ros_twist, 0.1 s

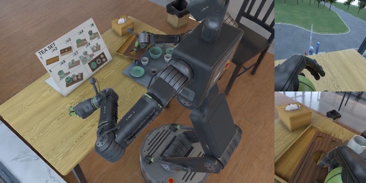R 540 -203 78, 36 18 -91, 26 -96 -9, 18, tips 15 26 124, 15 74 125, 6 45 63, -10 42 56, -22 41 51. L 447 393 157, 71 -8 -70, -10 -99 1, 31, tips 15 -24 124, 24 -70 125, 6 -70 125, -10 -40 66, -21 -39 60. Base. Camera -215 751 1158, 38 -49 -78, -78 -62 1

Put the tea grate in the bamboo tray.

right_twist: {linear: {x: 0.032, y: -0.008, z: -0.037}, angular: {x: -0.26, y: 0.01, z: -0.23}}
right_gripper: {position: 0.003}
right_thumb: {thumb_x: 0.000, thumb_y: 0.000, thumb_z: 0.000}
right_index: {index_x: 0.000, index_y: 0.000, index_z: 0.000}
right_middle: {middle_x: 0.000, middle_y: 0.000, middle_z: 0.000}
right_ring: {ring_x: 0.000, ring_y: 0.000, ring_z: 0.000}
right_little: {little_x: 0.000, little_y: 0.000, little_z: 0.000}
left_twist: {linear: {x: -0.011, y: 0.025, z: -0.003}, angular: {x: 0.00, y: 0.00, z: 0.00}}
left_gripper: {position: 0.031}
left_thumb: {thumb_x: 0.000, thumb_y: 0.000, thumb_z: 0.000}
left_index: {index_x: 0.000, index_y: 0.000, index_z: 0.000}
left_middle: {middle_x: 0.000, middle_y: 0.000, middle_z: 0.000}
left_ring: {ring_x: 0.000, ring_y: 0.000, ring_z: 0.000}
left_little: {little_x: 0.000, little_y: 0.000, little_z: 0.000}
cmd_vel: {linear: {x: 0.000, y: 0.000}, angular: {z: 0.00}}
